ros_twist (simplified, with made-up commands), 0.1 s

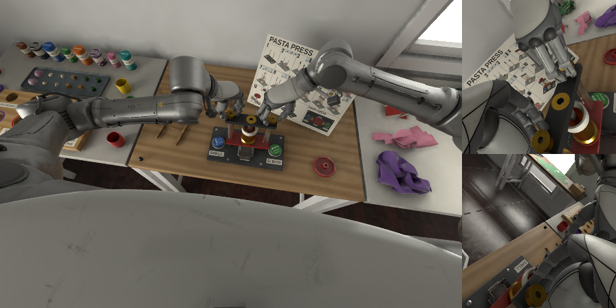R 496 -75 1046, 1 -1 -100, -26 97 -1, 27, tips 15 29 134, 26 73 136, 7 73 135, -11 43 66. L 494 71 1047, -1 1 -100, -70 71 1, 26, tips 15 -30 134, 26 -73 136, 7 -73 135, -10 -43 65. Base. Head 9 66. Camera 115 9 1580, 40 6 -91, 15 -99 0

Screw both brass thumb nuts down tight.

right_twist: {linear: {x: 0.000, y: 0.000, z: 0.000}, angular: {x: -0.02, y: 0.00, z: 2.05}}
right_gripper: {position: 0.022}
right_thumb: {thumb_x: -0.001, thumb_y: 0.026, thumb_z: 0.000}
right_index: {index_x: 0.000, index_y: -0.020, index_z: -0.005}
right_middle: {middle_x: 0.000, middle_y: 0.000, middle_z: 0.000}
right_ring: {ring_x: 0.000, ring_y: 0.000, ring_z: 0.025}
left_twist: {linear: {x: 0.005, y: -0.001, z: 0.002}, angular: {x: 0.02, y: -0.01, z: 2.08}}
left_gripper: {position: 0.025}
left_thumb: {thumb_x: -0.002, thumb_y: -0.015, thumb_z: 0.000}
left_index: {index_x: -0.004, index_y: 0.019, index_z: 0.001}
left_middle: {middle_x: 0.000, middle_y: 0.000, middle_z: 0.000}
left_ring: {ring_x: 0.000, ring_y: 0.000, ring_z: 0.030}
cmd_vel: {linear: {x: 0.000, y: 0.000}, angular: {z: 0.00}}
head: {pan: 0.00, tilt: 0.00}
